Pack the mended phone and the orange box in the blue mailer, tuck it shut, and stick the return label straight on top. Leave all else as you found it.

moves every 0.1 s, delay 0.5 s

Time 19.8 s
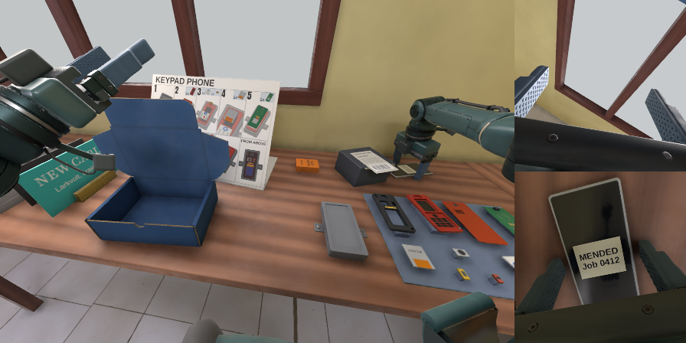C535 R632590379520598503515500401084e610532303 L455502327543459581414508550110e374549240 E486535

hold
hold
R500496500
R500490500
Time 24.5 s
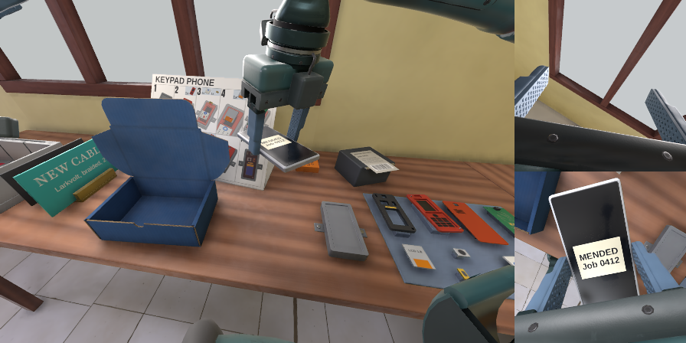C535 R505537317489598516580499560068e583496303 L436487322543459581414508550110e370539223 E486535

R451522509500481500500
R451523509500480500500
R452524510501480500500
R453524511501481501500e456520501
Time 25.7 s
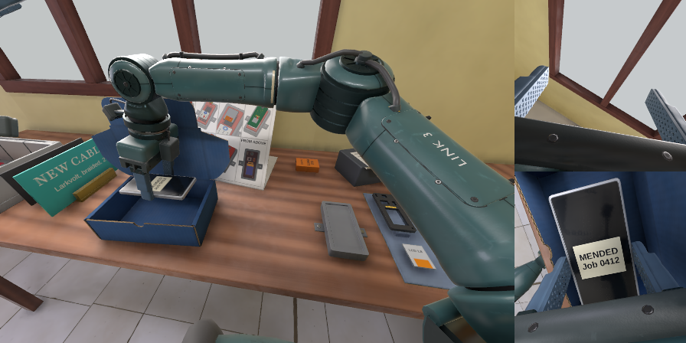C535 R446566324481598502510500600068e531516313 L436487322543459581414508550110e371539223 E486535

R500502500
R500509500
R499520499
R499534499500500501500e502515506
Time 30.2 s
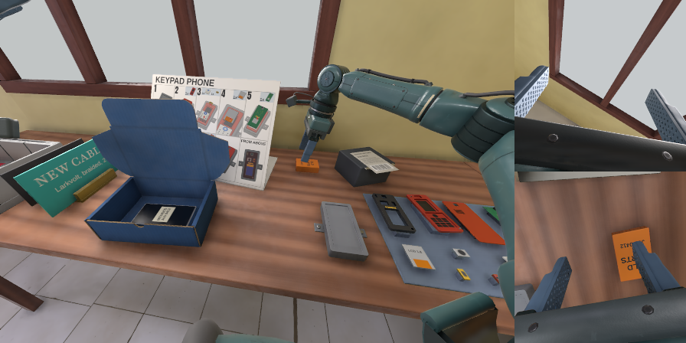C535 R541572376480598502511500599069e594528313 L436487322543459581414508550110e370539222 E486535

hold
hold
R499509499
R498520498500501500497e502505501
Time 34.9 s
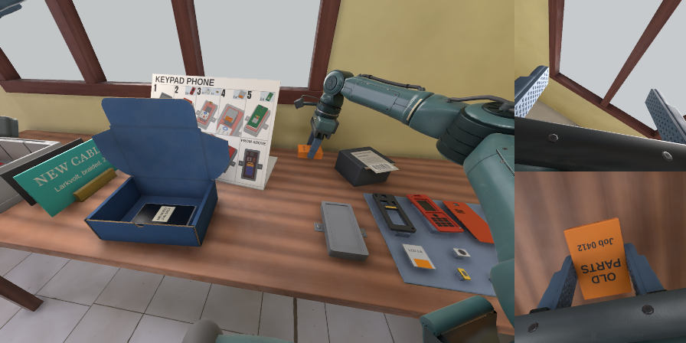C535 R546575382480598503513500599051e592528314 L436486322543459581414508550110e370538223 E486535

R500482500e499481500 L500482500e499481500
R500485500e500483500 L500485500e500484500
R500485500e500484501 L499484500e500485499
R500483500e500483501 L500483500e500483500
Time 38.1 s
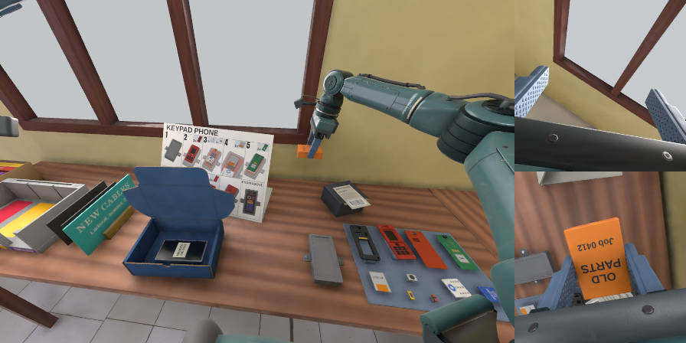C535 R545575382480598503513500599051e592528314 L436487322543459581414508550110e370539223 E486535

B484537464
B484535466
B485533468
B487530471
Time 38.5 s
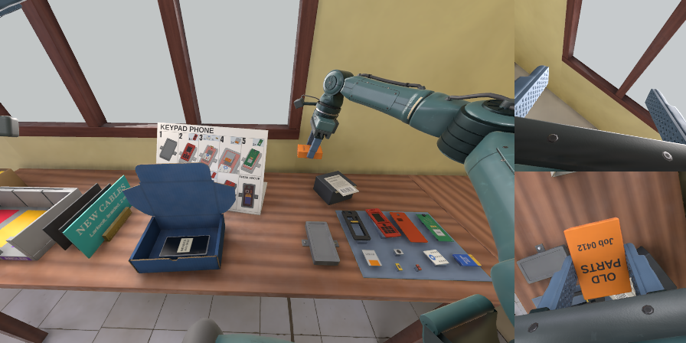C535 R545575382480598503513500599051e592528314 L436487322543459581414508550110e370539223 E486535

B489526475
L500500501 B490522479
B493516484
B495510489
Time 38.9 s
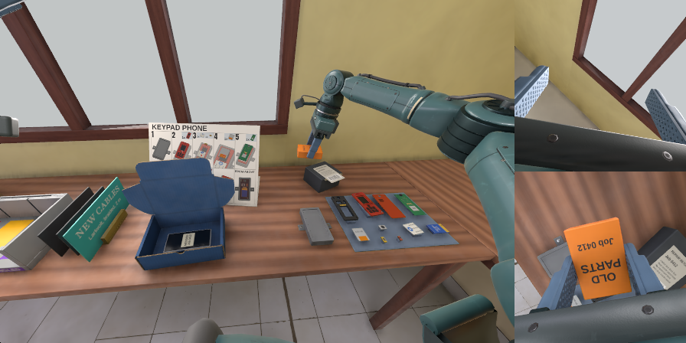C535 R545575382480598503513500599051e592528314 L436487322543459581414508550110e370539223 E486535

B498505495
hold
hold
hold
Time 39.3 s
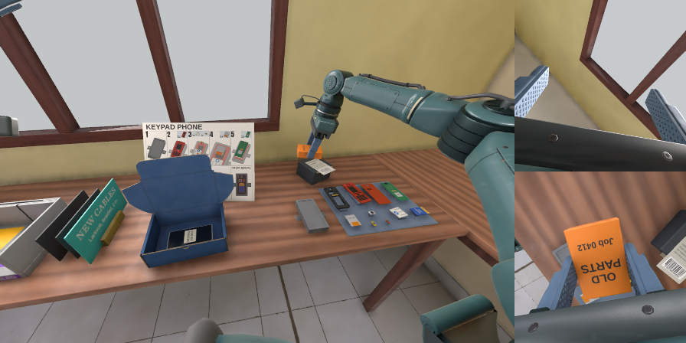C535 R545575382480598503513500599051e592528314 L436486322543459581414508550110e371539223 E486535

hold
hold
R493502496
R485505491
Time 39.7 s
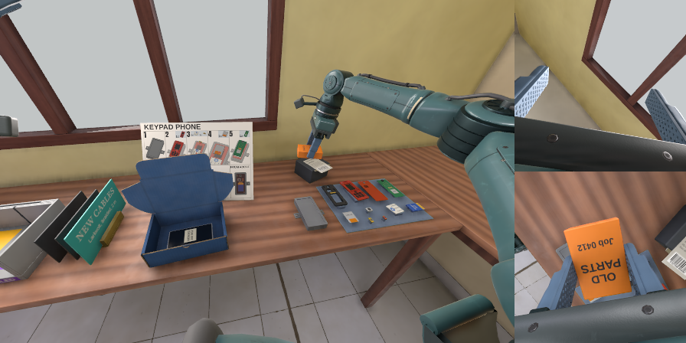C535 R545575382480598503513500599051e592528314 L436487322543459581414508550110e371539223 E486535

R473508484
R464511478
R458513473e497499501
R455513470
R454513468500498500500
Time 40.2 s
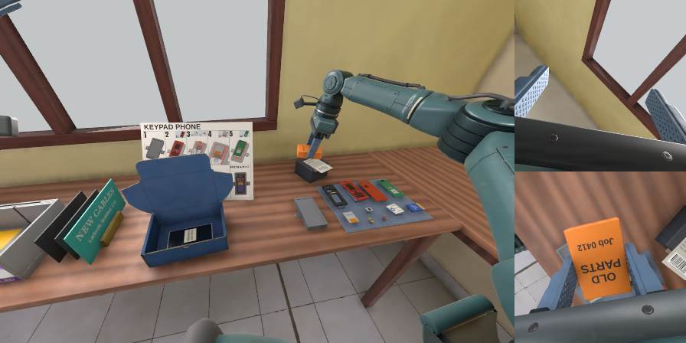C535 R543575381480598503513500599051e592528314 L436487322543459581414508550110e370539223 E486535

R455513469500497500500
R454514471500494501500e481501508
R453514473499491501500e476501509
R451514475499488500500e470503510
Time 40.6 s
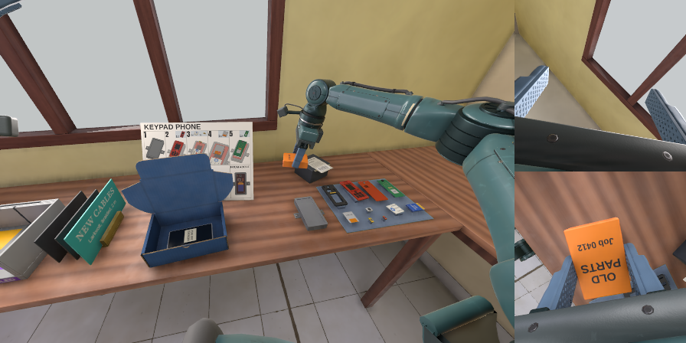C535 R528580371481598503513499599051e590528315 L436486322543459581414508550110e370539223 E486535

R450515478500486500500e463505511
R450516481500486500500
R449517484500487500500
R449517486500488500500
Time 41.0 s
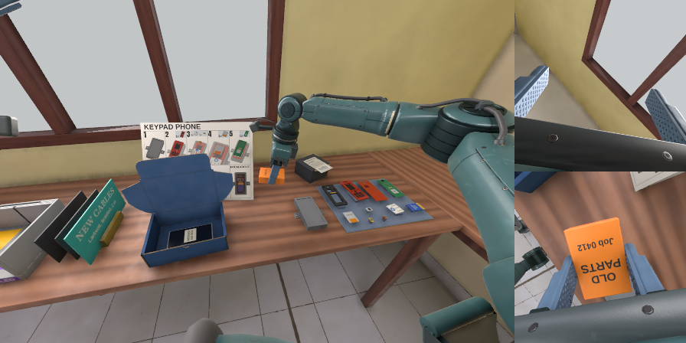C535 R508586357480598502506499600051e582529318 L436486322543459581414508550110e370538223 E486535

R449517486500490500500e451511502
R449517487500494500500e451510498
R449518488500497501500e451511495
R452519490501499501500
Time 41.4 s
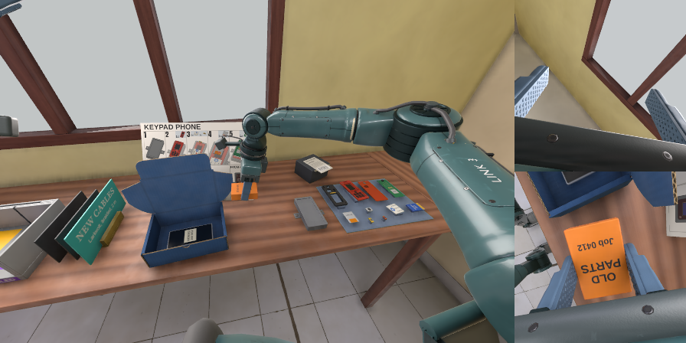C535 R487593348481598497487500599051e565533322 L436487322543459581414508550110e370539223 E486535

R457519491
R468515494
R480510497
R491506499
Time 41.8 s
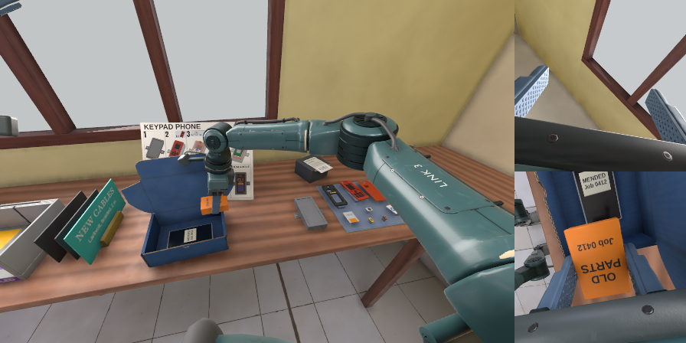C535 R465601342482598494474501597051e544537321 L436486322543459581414508550110e370539223 E486535

hold
hold
hold
hold
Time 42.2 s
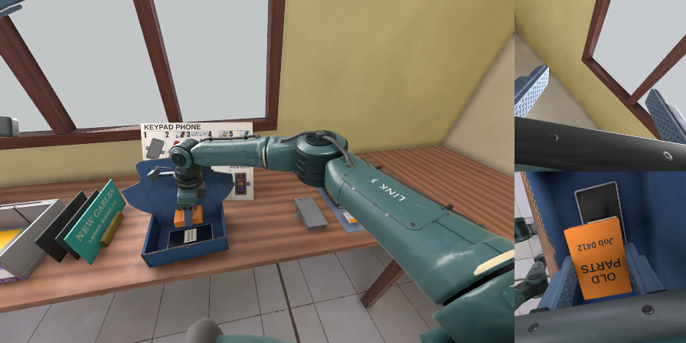C535 R449608338481598495474500597051e529543317 L436487322543459581414508550110e371539223 E486535

R500508501
R500518501
R500531501
R500538502e492519495
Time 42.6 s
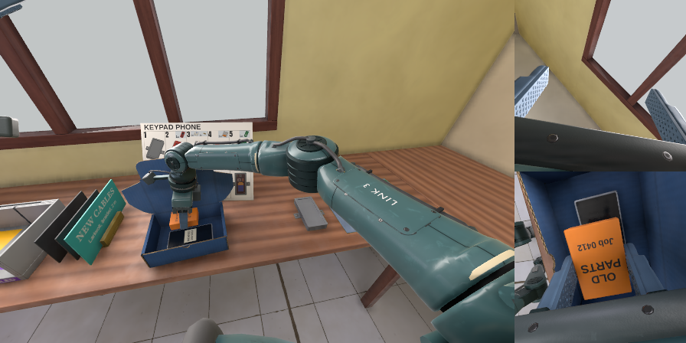C535 R447609338481598495474500597051e528544317 L436487322543459581414508550110e370539223 E486535

R500535501500500499500
R500526500
R500516500
R500508500500500500514
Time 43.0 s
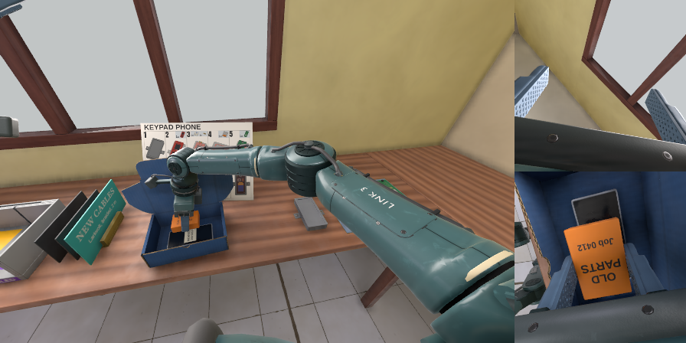C535 R447616338481598495474500597051e527548316 L436487322543459581414508550110e370539223 E486535

hold
hold
hold
hold
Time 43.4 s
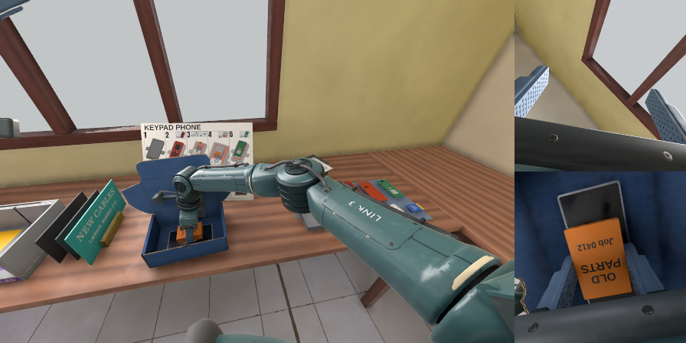C535 R447629338482598495474500597051e524555313 L436487322543459581414508550110e370539223 E486535

hold
R500497501 L498505502497499498460
R500493501 L495511505494497496460
R500488500 L493517507491495493460
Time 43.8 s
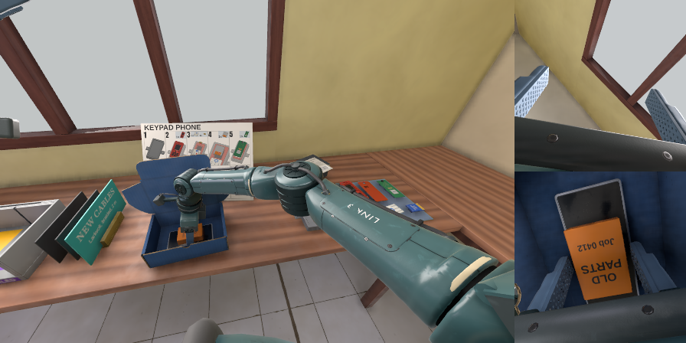C535 R447629338482598495474500597065e524555313 L436487322543459581414508550110e370539223 E486535

R500484499500500500460 L492521509488493490460
R501481500500500500460 L491522510486493489460
R501479500500500500460 L491523510485493490460
R503480500 L491523509485492490460
R505482500 L491522509486492489460
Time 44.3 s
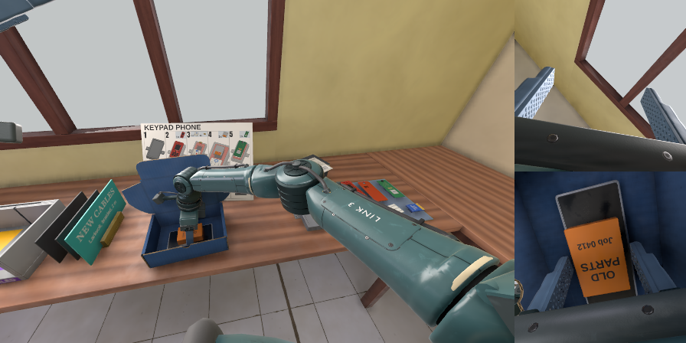C535 R447626339482598495474500597065e525554314 L434491324537464585412517545089e370539222 E486535

R509483500500500502460e515486508 L491523509485493489500
R512485499499500503467 L491523509485493489500
R514486500499500504500 L491523508486492489500
R515487500498500505500 L491523508486492489500
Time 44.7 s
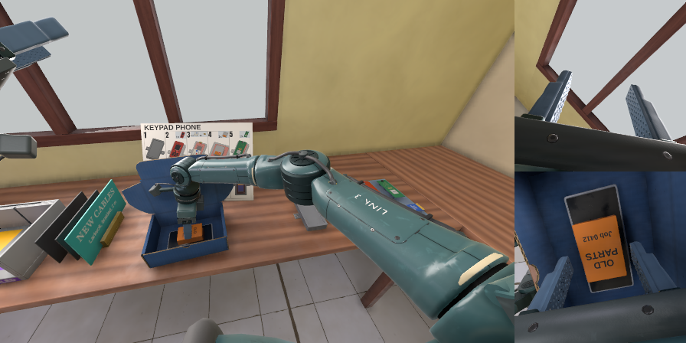C535 R448618339482598495474500597064e527549316 L430501327522478595413539529053e371537222 E486535

R516488501498500506500 L491524508485492490500
R515489502498500506500 L492523508485493490500
R516489503498499506500 L492523508485493489500
R516489503498499507500 L491523507486492489500
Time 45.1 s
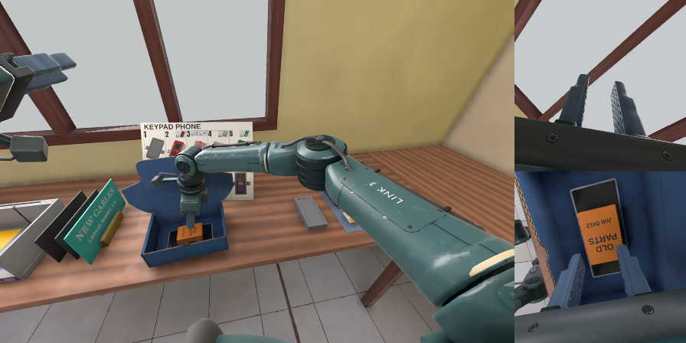C535 R452610338478597495474500597028e535544319 L426510331509496600419557510022e371536226 E486535

R516490504498500507500 L492524507486492489500
R516490504498500507500 L492524507485492489500e503493511
R516491505498500506500 L492524506485492489500e503495511
R516491506498500507500 L492523506486493489500e504498512
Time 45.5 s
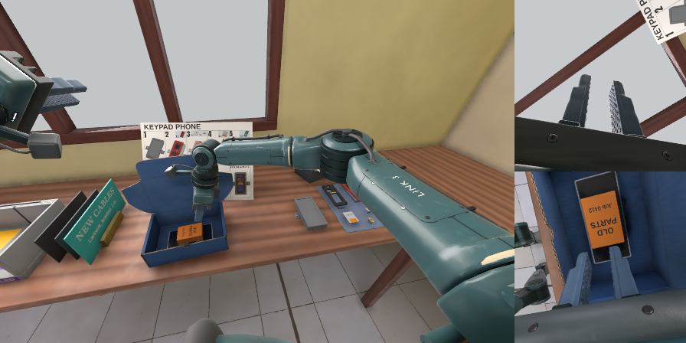C535 R459605339469595492474500597022e548543322 L422521334499518598429569487022e372535231 E486535

R515491507498500507500 L493524506485493489500e504499513
R516491508498500506500 L493523506485492490500
R515492508498500506500 L494523505486492490500
R515492508498500507500 L493523505486493489500
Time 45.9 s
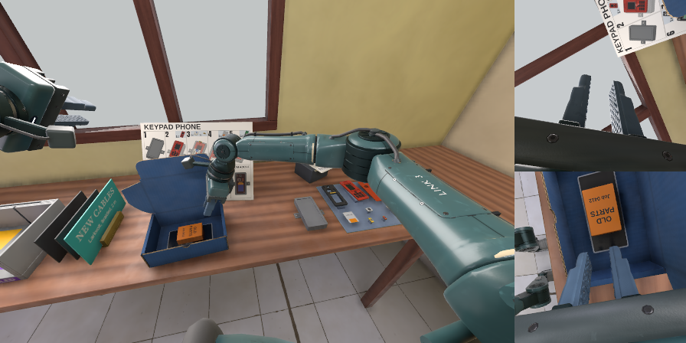C535 R466601341460591489474500596022e559543323 L419531337493539592444575464022e373534236 E486535

R515492509498500507500 L493523505485493489500
R515492510498500506500 L494523505485492489500
R515492511498500506500e516501496 L494523505486492490500
R514492511498500507500 L494522505486493490500
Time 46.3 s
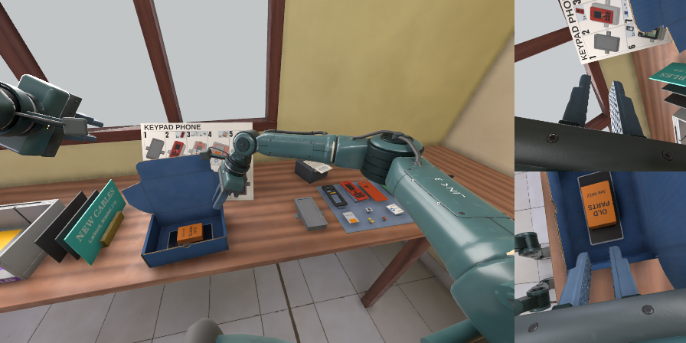C535 R473597345451586487474500597022e569545322 L416541340491559580461572442022e375534242 E486535

R514493512498500507500 L494522504486493489500
R513493513498500507500 L495522505485492489500
R512494514498500506500 L495522505486492490500
R511494515499500506500 L495521504486493490500
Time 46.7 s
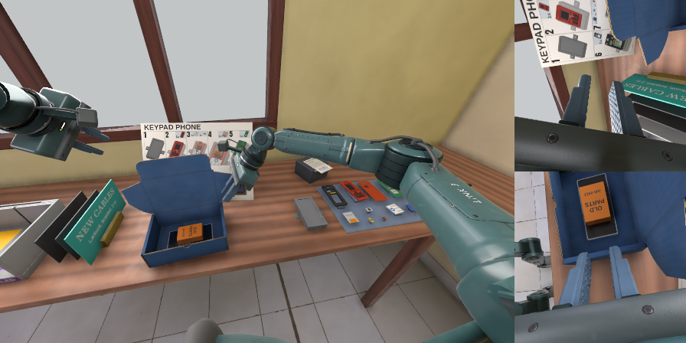C535 R479594349443580484474500597022e576547320 L413551342494576564480562424022e377534248 E486535

R509495516499500506500 L494521504486493489500e508500513
R506496518499500505500 L495521504486492489500e509501514
R502499518499500503500 L496521504486492489500
R498500518 L496521504486493489500
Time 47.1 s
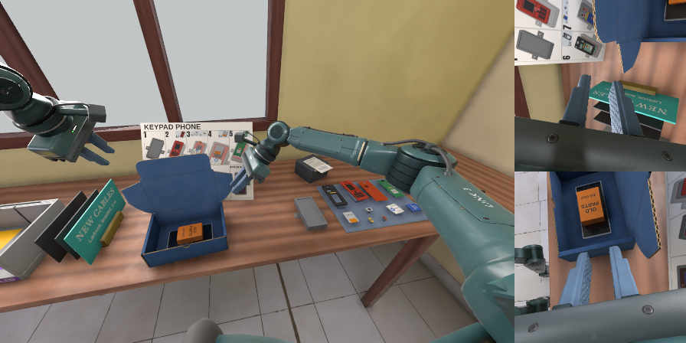C535 R485590355435574482474500596022e581549319 L411561344501589546498546411022e380536254 E486535

R494503516 L496521504485493489500
R492505513 L497520504486493490500
R493506508 L498517503489494492500
R495504504 L498512502493496495500
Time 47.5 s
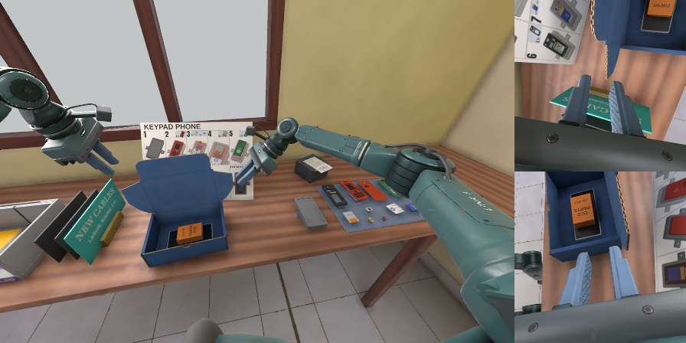C535 R487588362430569481474500596022e580551319 L408569345512595527515525404022e384536260 E486535

R497502501 L499506501
hold
L500500500500500500500
hold
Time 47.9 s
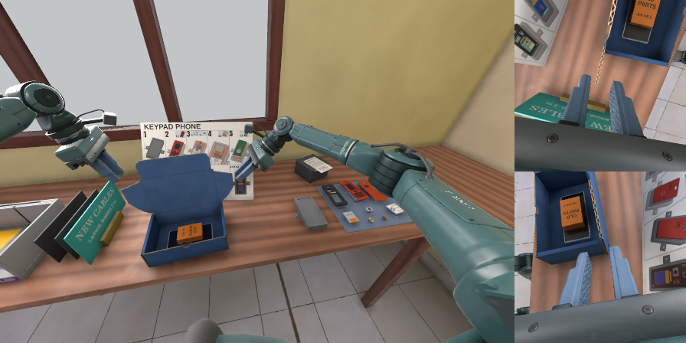C535 R485590368430568481474500596022e572552321 L407578347525596510527503404022e390539268 E486535

hold
R495503499500500500495 L501508500500500500494
R490508497500499500500 L503517499
R485513496500499500494 L504525499500500500494
R482516495e488504501 L506526501501500500495
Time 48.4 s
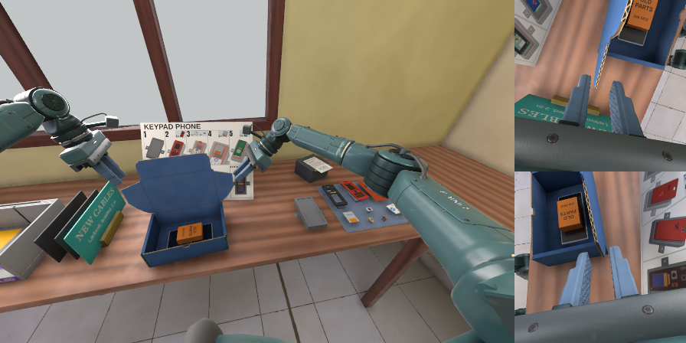C535 R484591368430568481474500596022e571552321 L407579347527596507528500404022e391540269 E486535

R484515496 L506522502
R489511497500500500496 L505516502
R495507499 L503509501
R498502499
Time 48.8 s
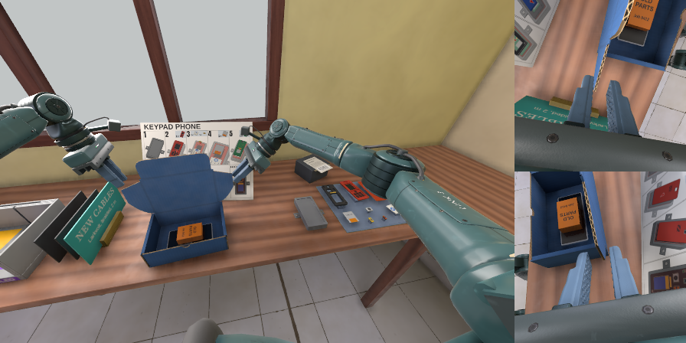C535 R481593367430568480473500596022e569554321 L408584347527596507528499404013e391543269 E486535

hold
R500500500501500500496
hold
R500500500500500500497
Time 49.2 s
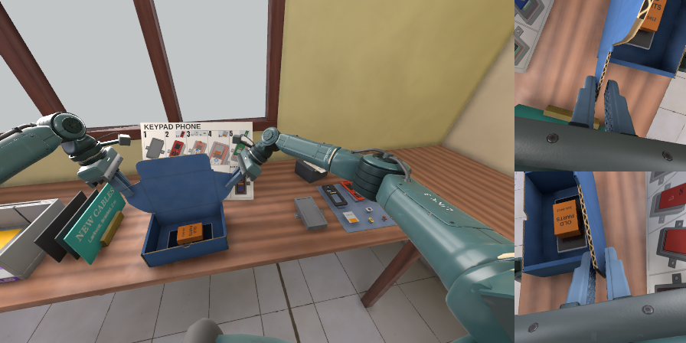C535 R475599366430568480473500596012e565556321 L410593348527596508528500404011e391547269 E486535

hold
hold
R500500499500503500500 L500500499500497500500
R500500498500507500500 L501500497500493500500
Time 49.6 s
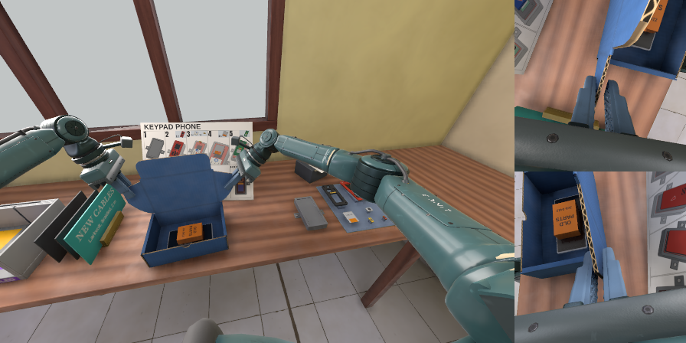C535 R475599366430568481473499596006e565556321 L410593348527596508528500404011e391547269 E486535

R501500497500512500500 L502500495500488500500
R501500496500515500500 L502500494500484500500e489497487
R501500495500517500500 L502500493500482500500
R500499494499519500500 L503500493500481500500
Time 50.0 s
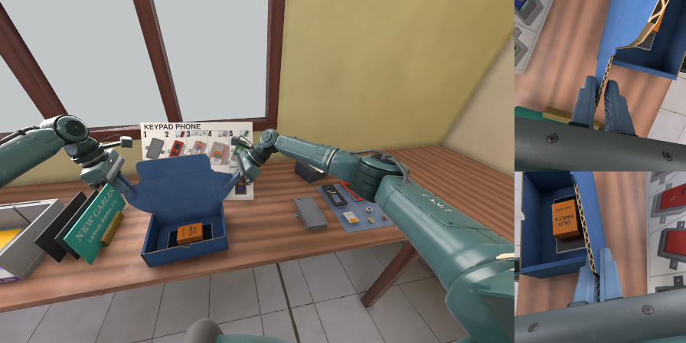C535 R475599366430569481473499596002e566556321 L410593348527596508528500404011e391547268 E486535

R500499494499520500500e517483498 L504500494500480500500
R500499495500519500500e512479499 L505500494500480500500
R499499495500519500500e507477500 L505500495499481499500
R498500495499519500500 L505500495500481499500
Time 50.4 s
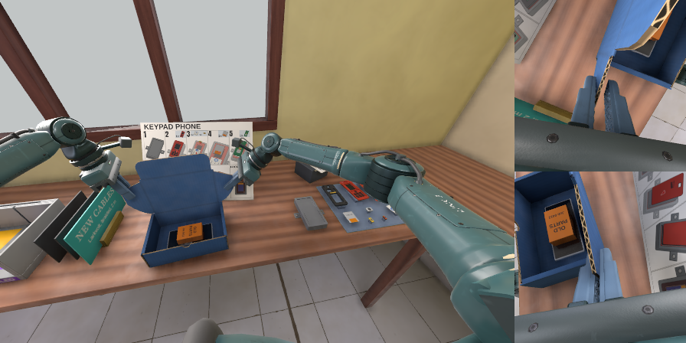C535 R475599364427568495492499600002e575555320 L411593346524596513546500411012e387546264 E486535

R498500494499519500500 L505500496500480500500
R497500494499519499500 L506500496500480500503
R496500494499519499500 L507499497500480499500
R495500495499519500500 L508500498500481499500
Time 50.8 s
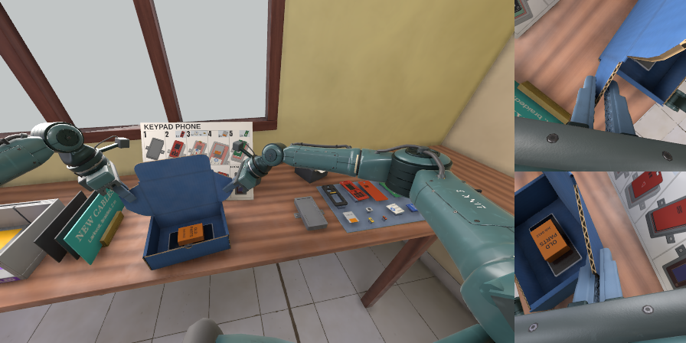C535 R475599362428568515520499598002e581547319 L412593343519596520570501429012e384546259 E486535

R495500496499520500500 L508500498500480500500
R495499495499519500500 L509500499500480500503
R495499495500519500500 L509500499500481499500
R494500496500519500500e479507504 L508500500500481500500
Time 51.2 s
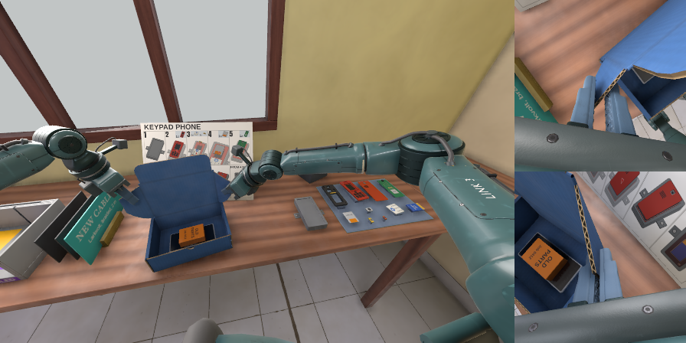C535 R474599359435568534546499589002e580543320 L414593341513596524588500452015e382546257 E486535

R494500497499519500500e476504504 L509500500500480500500
R493499496499518499500e472502504 L510500501500480500500
R492499495500518499500 L511500502500481500500
R491499495500517500500 L511500502500482500500
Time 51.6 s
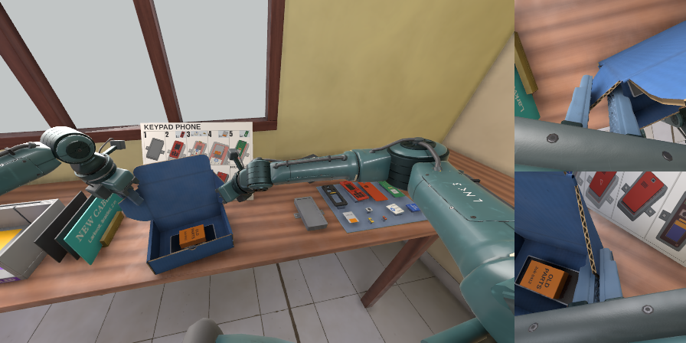C535 R473599358448568551570500572002e575548321 L417593340505596527598500480019e383546258 E486535

R491498495500516500500 L511500503500482500500
R490498496500514500500 L511501503500483501500
R490498495501510500500 L510502503499487501500e510496513
R491498495501506500500 L508502503499492501500
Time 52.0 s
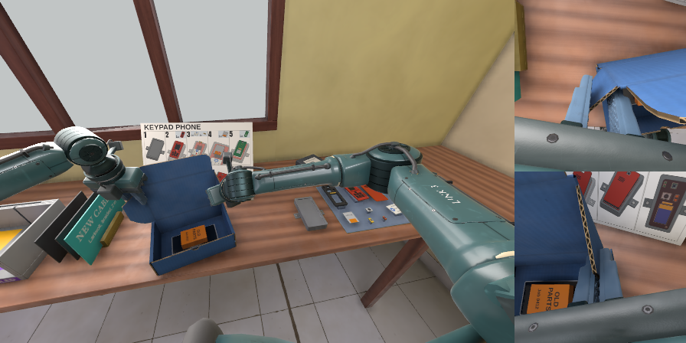C535 R472599357465568564588500548002e564550322 L420593340498596528600500510019e384546261 E486535

L506502502499497501500
R493498496500498500500 L505502501
hold
hold
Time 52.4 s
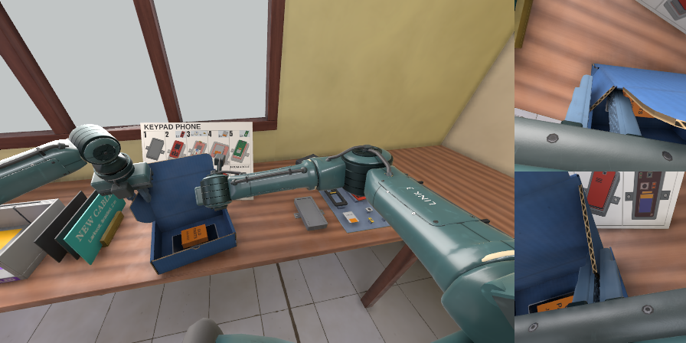C535 R471599356484568571597500522002e554552322 L422593341491596527593499536019e387545264 E486535

R494499495501497501500 L507502498500500502500
R494499494503497501500 L510503495501498503500
R494500494504496501500 L514504492503495503500
R495500493505496502500 L516506489504494504500
R495502491509496503504e502502500 L516508487507495506500
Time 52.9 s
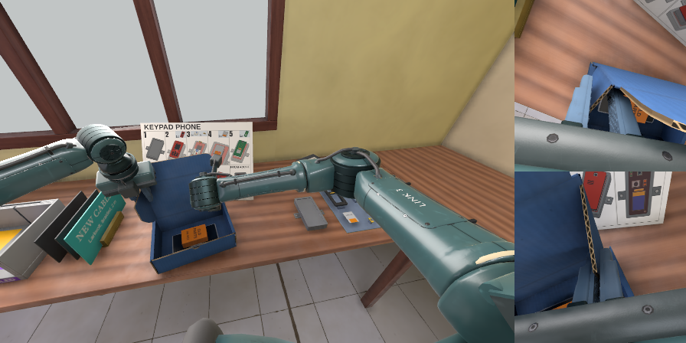C535 R470599356488568572599500516003e552552322 L423593341490596527591498542019e387545264 E486535

R495504490512496504500 L515510487510498507500
R495505489515496505500 L512513488512500508500
R496507488516496506500 L511515489513501509500
R496508488516496506500 L510516490513501510500
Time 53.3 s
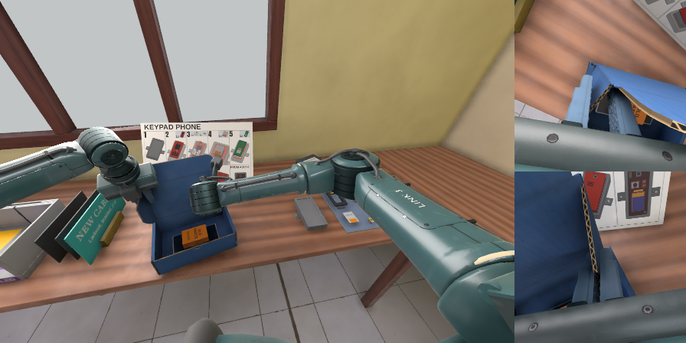C535 R471600356487565575599501516003e552554322 L425593338487594531587496549019e386546263 E486535

R496509488517497506500e493515496 L510516491513502510500
R496509489516497505500 L509518492513501510500
R495510489515497504500 L507519493512501510500e507514506
R494508491512497503504 L505519496508500508500e507512507
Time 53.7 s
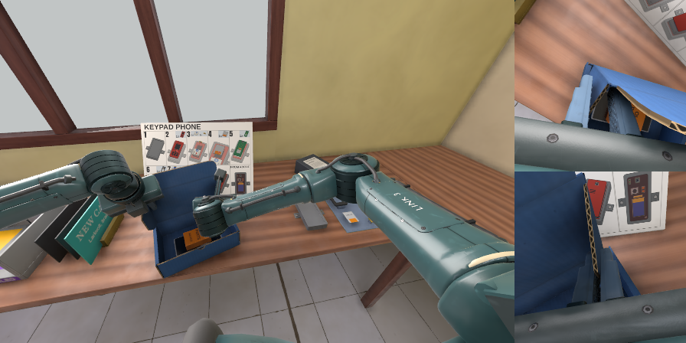C535 R472602353483548586598505517003e553558321 L429595332478585548585492553019e383549258 E486535

R494508491509497502500 L504517498505500506500e507511507
R493505492504497500500 L502513501
L500510503497500503500
R492502494
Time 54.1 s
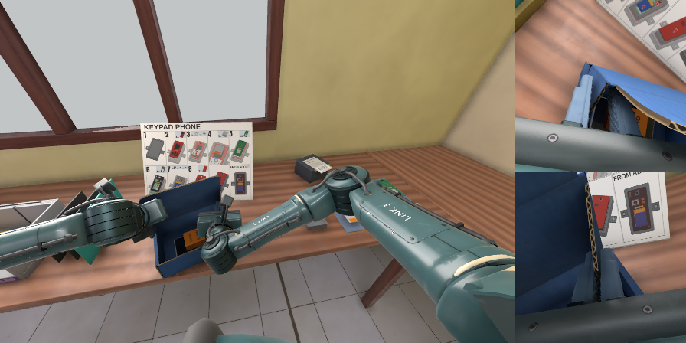C535 R473605350479523595598511519004e551565319 L432598328470568567586488550019e382554256 E486535

hold
hold
hold
L500507502496500502503
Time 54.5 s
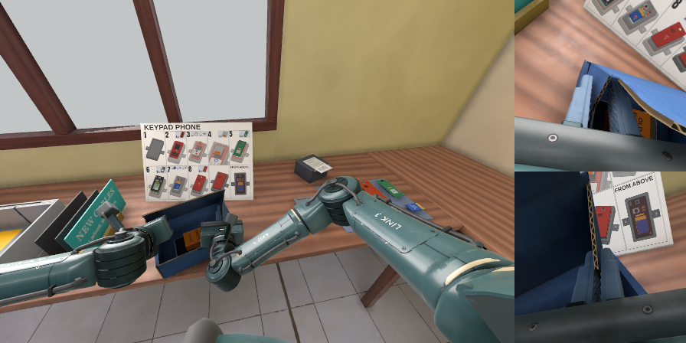C535 R473607349479511597597513520004e549568318 L433601325467559574587487548019e383557256 E486535

L502504499
L506496491
L510488484
L511484483498499503500
L509485485
L506490490
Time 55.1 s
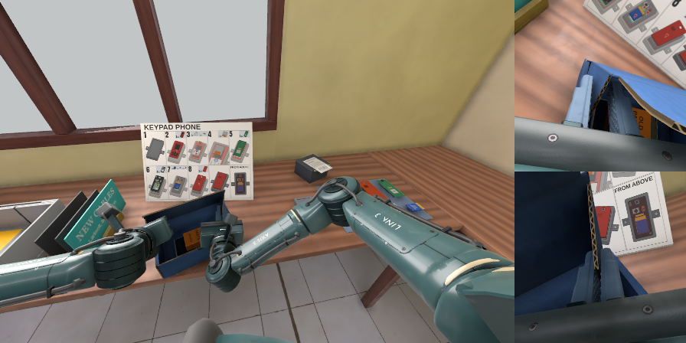C535 R473607349479511597597513519004e549568318 L433602324468560574587487548019e382557256 E486535

R501502500501501497500
hold
hold
L504506491496501500500e503499503
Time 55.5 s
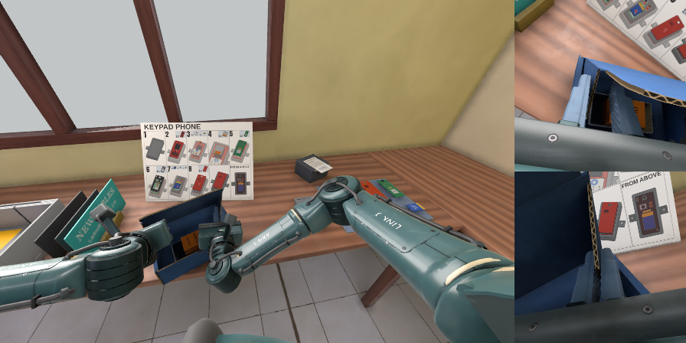C535 R471607347474512596596514524004e550567318 L437596317466561572586490549022e384556257 E486535

L508514479491501500500e504503504
L513524469486500499500e506511506
L515532464483499498500e508516507
L515537471483499495500e507516504
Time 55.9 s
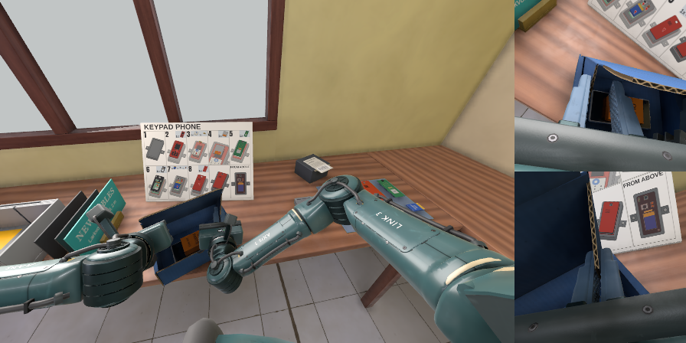C535 R472607347474512596596514524004e550567318 L438595316466561572586490549022e384556258 E486535

L513540482483498493500
L509538493485497493500
L506532501489498494500
L500524507493500495500
